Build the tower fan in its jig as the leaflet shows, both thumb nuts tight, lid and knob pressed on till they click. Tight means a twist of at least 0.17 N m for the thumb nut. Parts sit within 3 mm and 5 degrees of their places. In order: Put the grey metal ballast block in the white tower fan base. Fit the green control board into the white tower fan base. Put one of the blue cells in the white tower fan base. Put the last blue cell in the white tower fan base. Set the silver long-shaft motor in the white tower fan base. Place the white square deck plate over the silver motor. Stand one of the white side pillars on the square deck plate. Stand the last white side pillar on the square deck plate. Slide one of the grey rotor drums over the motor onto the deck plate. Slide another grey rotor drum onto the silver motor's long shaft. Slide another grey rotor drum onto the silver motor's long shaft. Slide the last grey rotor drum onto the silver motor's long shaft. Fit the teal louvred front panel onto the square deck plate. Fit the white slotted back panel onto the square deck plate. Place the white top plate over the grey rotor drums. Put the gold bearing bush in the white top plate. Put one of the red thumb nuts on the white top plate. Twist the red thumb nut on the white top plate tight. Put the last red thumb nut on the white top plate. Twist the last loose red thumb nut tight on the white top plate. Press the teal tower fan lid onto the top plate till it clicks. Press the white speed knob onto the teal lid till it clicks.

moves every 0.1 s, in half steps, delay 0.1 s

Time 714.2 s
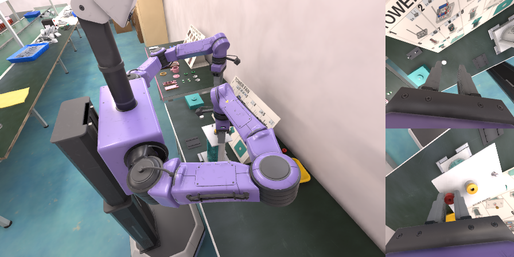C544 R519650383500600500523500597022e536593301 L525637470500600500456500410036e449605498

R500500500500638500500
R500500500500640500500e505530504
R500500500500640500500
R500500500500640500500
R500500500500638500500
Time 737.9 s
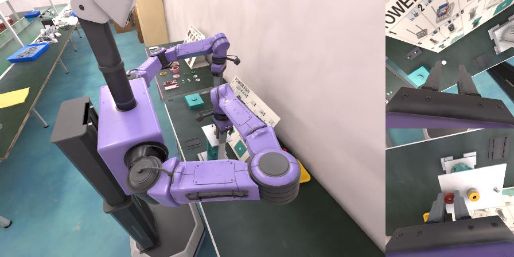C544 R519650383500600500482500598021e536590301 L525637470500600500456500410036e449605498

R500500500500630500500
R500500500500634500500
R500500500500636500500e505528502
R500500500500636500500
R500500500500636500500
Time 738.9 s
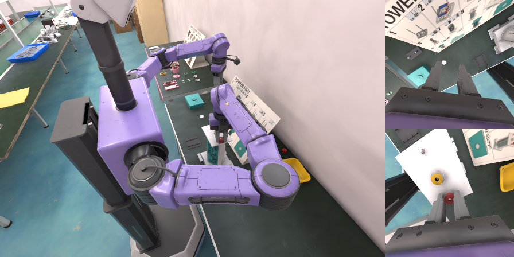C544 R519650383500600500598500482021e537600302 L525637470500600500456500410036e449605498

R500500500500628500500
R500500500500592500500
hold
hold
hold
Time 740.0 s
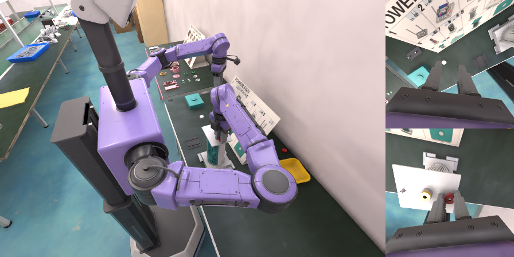C544 R519650383500600500553500415021e538606302 L525637470500600500456500410036e449605497

R498500501500564500500e500524504
R498500501500564500500
R498500501500564500500
R498500501500564500500
R498500501500562500500
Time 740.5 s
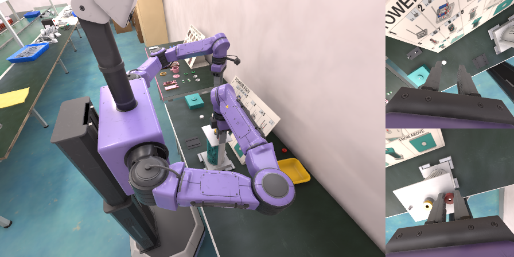C544 R519650383500600500514500401021e538609303 L525637470500600500456500410036e449605497

R498500501500552500500
R500500500500540500500
R500500500500528500500
R500500500500498500500
hold
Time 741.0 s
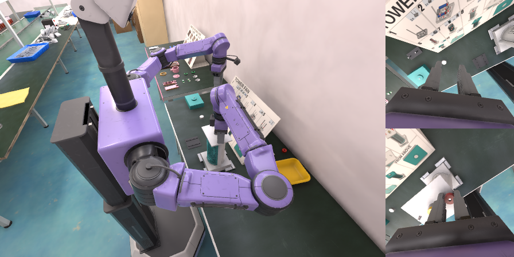C544 R519650383500600500480500402021e538611303 L525637470500600500456500410036e449605497

hold
hold
hold
R500500500500498500518
hold
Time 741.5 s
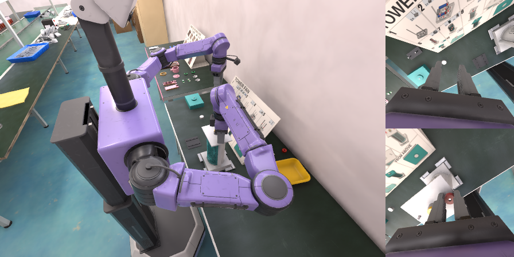C544 R519650383500600500484500401021e538611303 L525637470500600500456500410036e449605497

hold
hold
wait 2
R502474499500498500500
R510452493501496497500
R537444471501486493500
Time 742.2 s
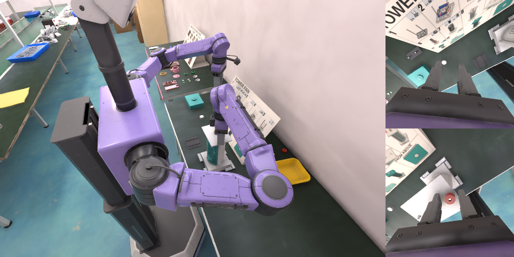C544 R519648383500600500485500401039e538609303 L525637470500600500456500410036e449605497

R569456446501476488500
R594470425501466484500
R608478418501460481500
R609484429502458478500
R610488447502456478500
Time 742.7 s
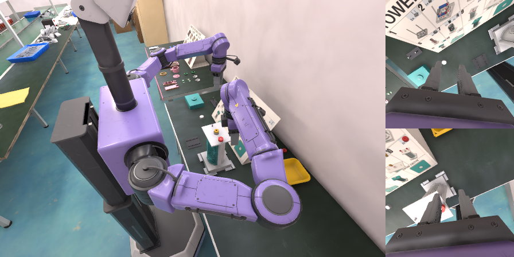C544 R535640371509600502505501400039e533602286 L525637470500600500456500410036e449605497

R608492470504456478500
R606494487505458479500
R605496501508458480500
R603496511509458479500e496516488
R603498516511456478500
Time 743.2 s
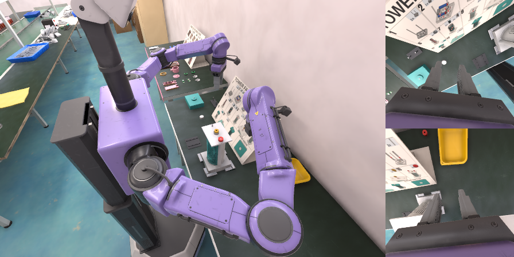C544 R557639367521597510536502407039e530601280 L525637470500600500456500410036e449605498

R602500518511456478500
R602502521510458481500
R599510525510458481500
R595530534512458480500
R589554544513460482500
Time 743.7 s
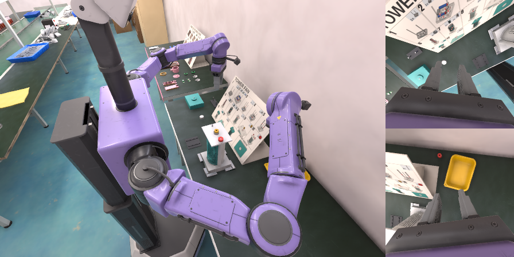C544 R579639370529592525563502423039e531605281 L525637470500600500456500410036e449605498

R574582554512464485500
R560602559512472489500
R547614563511476492500e513564545
R540620563510478493500e509572552
R538620564510480493500e508570557
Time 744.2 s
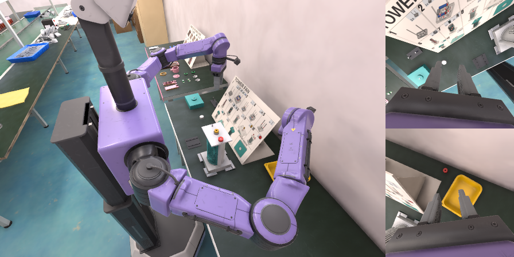C544 R593657381529587539580501439039e534616289 L525637470500600500456500410036e449605497

R535620563510480493500
R535620563511480494500
R534618561511480494500
R531602554509484495500
R522582542506488494500
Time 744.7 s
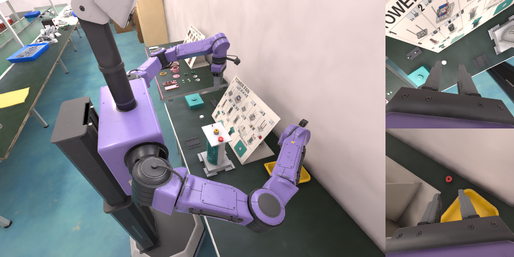C544 R600679392526584548587501451039e535626300 L525637470500600500456500410036e449605497

R512550527
hold
R499506507502498499500
hold
hold
